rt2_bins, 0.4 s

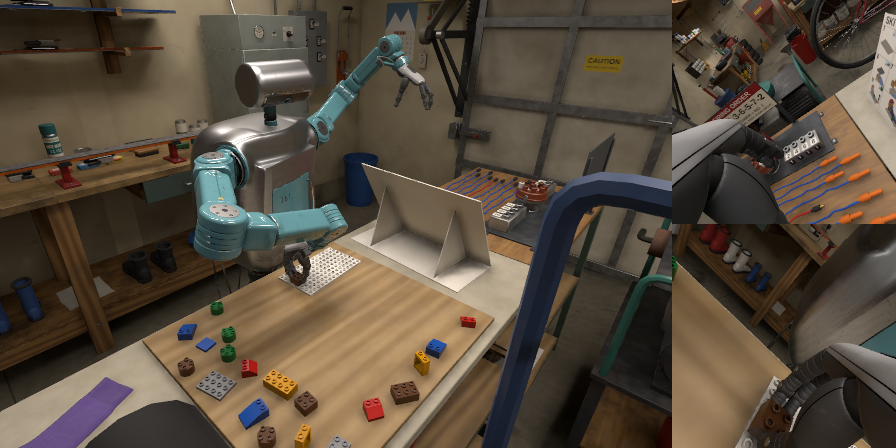R 278 -193 44, 0 -1 -100, -97 23 0, 25, tips 15 26 124, 23 66 125, 5 66 124. L 346 479 407, 1 0 -100, -100 0 -1, 96, tips 15 12 123, 21 -106 124, 4 -106 125. Base. Camera 795 -937 657, -42 79 -45, 88 48 1

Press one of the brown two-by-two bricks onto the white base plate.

0 128 128 124 128 128 128 228 128 128 128 128 128 128 128 128 128 128 128 128 128 128 128 0 128 128 128 128 128 128 128 128 128 128 128 128
